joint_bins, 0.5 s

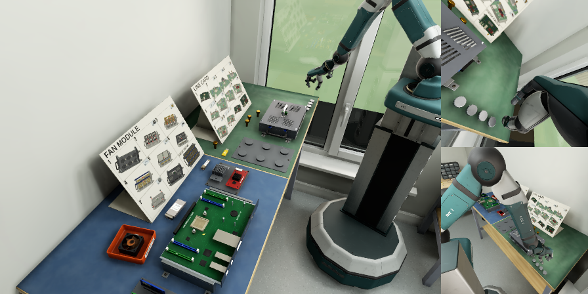R joints 102 40 122 -20 -20, -43 -501 102, -21 -1 -98, 6 -100 0, 17, tips 15 25 124, 16 69 125, 6 43 73. Torso joints 805. Base. Camera 1377 136 832, -57 -54 -62, -69 73 0

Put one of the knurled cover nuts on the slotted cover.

134 171 110 103 125 57 127 121 129 127 135 129 128 128 130 128 128 128 128
